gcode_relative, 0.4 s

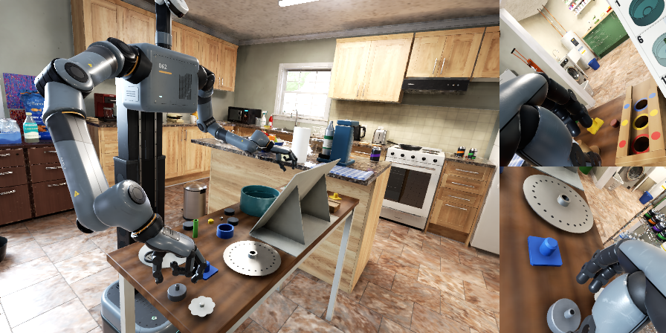R 575 -375 52, 0 0 -100, 66 75 0, 61, tips 17 8 123, 27 85 125, 6 86 125, -13 40 66. L 474 457 157, 37 21 -90, -85 -32 -42, 29, tips 17 -24 124, 26 -70 125, 6 -69 124, -13 -40 66. Camera 955 -721 451, -51 83 -24, 84 54 9

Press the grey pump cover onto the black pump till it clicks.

T1 G91 G1 X0.9 Y-0.9 Z-31.9 A0.0 B0.0 C-4.4 S60.7
T2 G91 G1 X-0.1 Y0.0 Z0.0 A0.0 B0.0 C0.0 S29.7
